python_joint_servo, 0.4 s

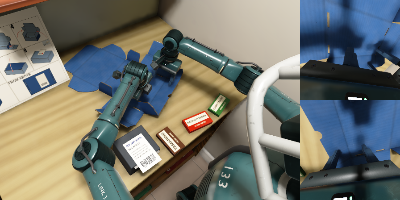R joints 67 21 -63 59 63 -93 -89, 592 -182 45, 0 1 -100, 86 51 1, 70. L joints 61 3 -63 64 55 -76 82, 562 -62 40, 19 -30 -93, 46 -81 36, 0. Torso joints 376. Base. Camera 113 269 758, 45 -39 -80, -50 -85 13
right.servo_j([1.166, 0.372, -1.092, 1.022, 1.093, -1.622, -1.557])
right.gripper.move(0.070)
left.servo_j([1.065, 0.050, -1.105, 1.121, 0.961, -1.333, 1.423])
left.gripper.move(0.000)
torso.move(0.376)
base.move(0.000, 0.000, 0.000)

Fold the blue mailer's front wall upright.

right.servo_j([1.136, 0.364, -1.103, 0.992, 1.081, -1.579, -1.605])
left.servo_j([1.014, 0.054, -1.104, 1.097, 0.938, -1.265, 1.422])
left.gripper.move(0.002)
